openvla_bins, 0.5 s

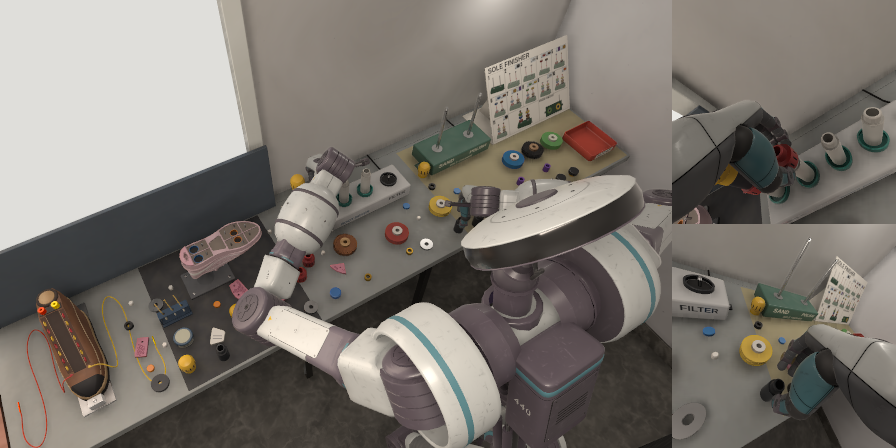R 425 -28 1647, -1 58 81, 22 -79 57, 44, tips 21 26 153, 34 90 155, 8 90 154. L -44 -120 1585, -1 57 82, 51 71 -49, 33, tips 21 -31 153, 34 -84 155, 9 -84 154. Base. Camera 1403, 1 -58 -81

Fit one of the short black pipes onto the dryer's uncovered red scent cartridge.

127 148 155 130 129 128 94 128 128 128 128 128 128 128 128 128 128 138 142 129 127 128 38 128 128 127 128 128 128 128 129 127 128 128 128
